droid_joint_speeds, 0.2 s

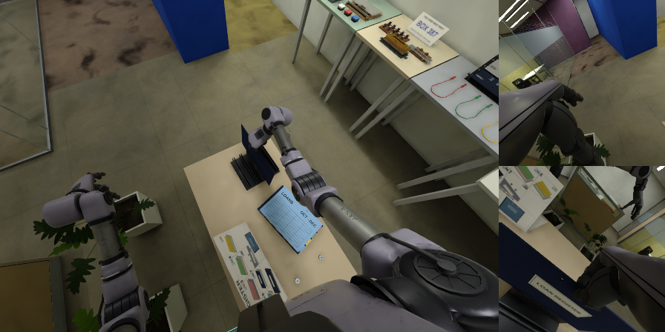R joints 35 4 59 40 -94 -100, 563 -202 1048, 11 1 -99, -15 99 0, 0, tips 14 38 124, 21 50 125, 5 50 124, -12 42 56, -28 39 51. L joints 14 23 96 10 -68 27, 576 432 1166, 14 -6 -99, -92 -39 -11, 96, tips 15 12 123, 26 -105 124, 5 -106 125, -16 -106 122, -40 -102 103. Torso joints 733. Base. Camera 212 -21 1820, 34 -14 -93, -37 -93 0

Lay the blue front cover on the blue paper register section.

[-0.65, 0.12, 1.32, 0.20, -0.49, 0.46, 1.00, 0.000, 0.000, 0.000, 0.000, 0.000, 0.000, 0.000, 0.000, 0.000, 0.000, 0.000, 0.000, 0.000, 0.000, 0.000, 0.01, 0.00, 0.00, 0.00, 0.00, 0.00, 0.00, 0.000, 0.000, 0.000, 0.000, 0.000, 0.000, 0.000, 0.000, 0.000, 0.000, 0.000, 0.000, 0.000, 0.000, 0.000, 0.000, 0.000, 0.000, 0.00]
